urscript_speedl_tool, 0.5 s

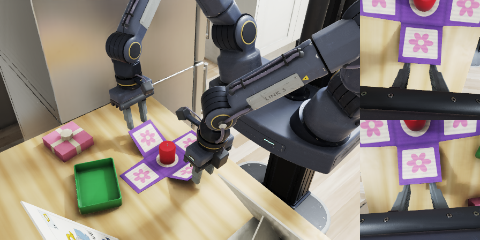R -111 698 803, 10 99 -10, -73 0 -68, 36. L 64 699 615, -9 99 10, 73 0 68, 36. Base. Camera 749, 1 65 76, 100 -1 0

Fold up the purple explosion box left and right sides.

speedl(in_tool([0.080, -0.001, -0.040, 0.00, 0.33, 0.00]), a=5) # right
rq_move(172) # right
speedl(in_tool([0.079, 0.001, -0.041, 0.00, 0.33, 0.00]), a=5) # left
rq_move(172) # left
set_base([0.000, 0.000, 0.000])
